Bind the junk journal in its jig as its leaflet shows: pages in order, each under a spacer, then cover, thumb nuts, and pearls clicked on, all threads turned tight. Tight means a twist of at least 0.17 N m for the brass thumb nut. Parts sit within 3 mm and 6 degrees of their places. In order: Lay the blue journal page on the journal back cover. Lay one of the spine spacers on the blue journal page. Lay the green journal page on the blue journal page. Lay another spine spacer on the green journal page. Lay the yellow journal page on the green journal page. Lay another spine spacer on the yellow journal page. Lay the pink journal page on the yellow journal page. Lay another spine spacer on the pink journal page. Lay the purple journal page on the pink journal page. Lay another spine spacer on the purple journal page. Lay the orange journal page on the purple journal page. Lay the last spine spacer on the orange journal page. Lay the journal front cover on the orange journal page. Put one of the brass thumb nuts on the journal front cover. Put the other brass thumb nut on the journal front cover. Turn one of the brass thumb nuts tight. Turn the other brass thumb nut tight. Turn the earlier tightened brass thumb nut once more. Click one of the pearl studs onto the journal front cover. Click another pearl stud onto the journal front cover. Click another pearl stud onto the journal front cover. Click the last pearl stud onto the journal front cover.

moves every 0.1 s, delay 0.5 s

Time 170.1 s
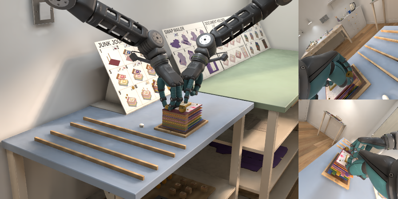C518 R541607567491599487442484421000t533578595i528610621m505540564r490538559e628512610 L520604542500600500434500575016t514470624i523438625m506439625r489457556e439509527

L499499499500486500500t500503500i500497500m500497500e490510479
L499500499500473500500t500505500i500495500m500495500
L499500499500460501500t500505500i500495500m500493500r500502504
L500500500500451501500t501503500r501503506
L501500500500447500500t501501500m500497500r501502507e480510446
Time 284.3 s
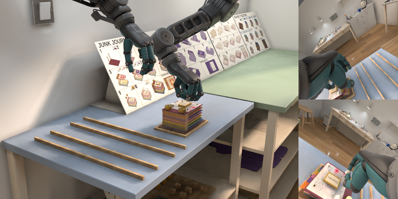C518 R535602539500600500581500442003t518533606i519559608m507544563r490542556e574527610 L494568522500600500419500559033t515477624i524429625m506429625r490460566e411484491

R499503501t500506497i501493496m500501500
R499506501t500507497i501491496
R499507500t500508496
R500506500i502490495r500501499
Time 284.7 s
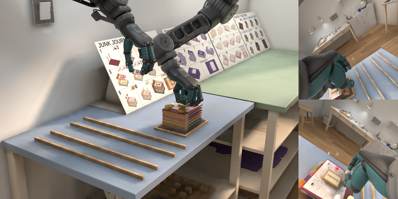C518 R535605538500600499581500442003t518533606i519559608m507544563r490542556e573529608 L494568522500600500419499559033t515477624i524429625m506429625r490460566e411484491

R500505500
R500504500
R500504500
R500505500
R500506500
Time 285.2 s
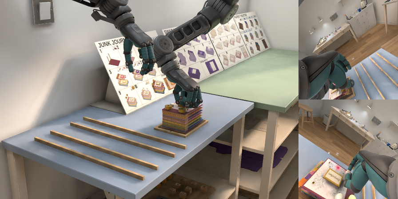C518 R534607538500600499581500442003t518533606i518559608m507545563r490542556e573529607 L494568522500600500419500559033t515477624i524429625m506429625r490460566e411484491

R500507500
hold
hold
hold
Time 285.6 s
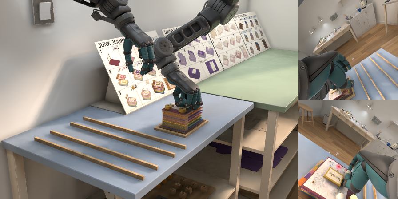C518 R534609538500600499581500442003t518533606i518559608m507545563r490543555e573530607 L494568522500600500419499559033t515477624i524429625m506429625r490460566e411484491

R500502500t500505499i501492497
R500499500t500504500i501493498
R500498500t500503500i501494498
R500498500t500502499i501495498r500499501
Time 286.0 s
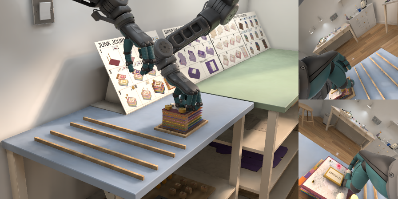C518 R534610538500600499581500442003t518533605i518559607m507545563r490543555e572530606 L494568522500600500419499559033t515477624i524429625m506429625r490460566e411484491

Rt500502499i501496498m500500502r500499502
R499499500r500499503
Rt500501499m500499503r500499503
Ri500496498m500499503
Ri500497499
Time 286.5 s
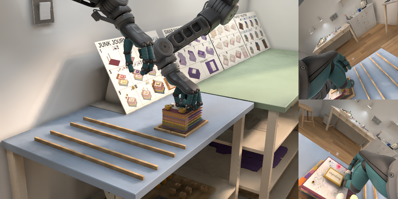C518 R534609538500600499581500442004t518533607i518559608m507545563r490543555e573530607 L494568522500600500419500559033t515477624i524429625m506429625r490460566e411484491

Rt500501500i500499500m500501499r500500499
Rt500499500i500501500m500500498
Rt500496500i500503499m500500498
Rt500495500i500505499m500500499
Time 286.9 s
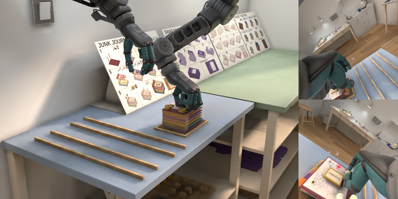C518 R534609538500600499581500442004t518533607i518559608m507544565r490542558e573530607 L494568522500600500419500559033t515477624i524429625m506429625r490460566e411484491

Rt499494501i499508499m500500504r500499503
Rt499497500i499505500m500500506r500499505
Rm500499507r500499506
Rt500501499m500500505r500500505
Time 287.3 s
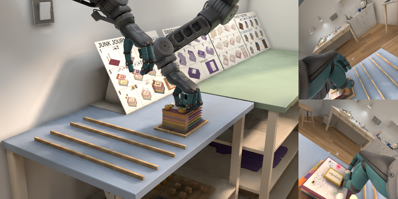C518 R534609538500600499581500442005t518532607i518561609m507544565r490542558e572530607 L494568522500600500419499559033t515477624i524429625m506429625r490460566e411484491

R501496500r500500503
R501490500m500500502
R501482503
R501479509
